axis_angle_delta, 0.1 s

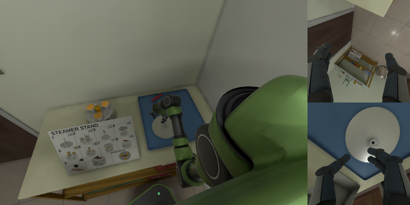R 476 -328 93, 0 0 -100, -84 -54 0, 41, tips 0 -29 145, 12 29 147, -12 29 146. L 530 583 169, 50 30 -81, -87 19 -46, 126, tips 0 75 145, 12 -74 147, -12 -74 147. Base. Head -33 51. Camera 97 -40 869, 52 -34 -78, -54 -84 0

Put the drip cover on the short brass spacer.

right position: -3.1 -3.3 -2.4; rotation: 0.88 0.45 0.11 0.1; gripper: 4.1; thumb: 0.0 0.0 0.0; index: 0.0 0.0 0.0; middle: 0.0 0.0 0.0
left rotation: 0.90 -0.38 0.21 0.1
base: 0.0 0.0 0.0
head: -0.2 0.0
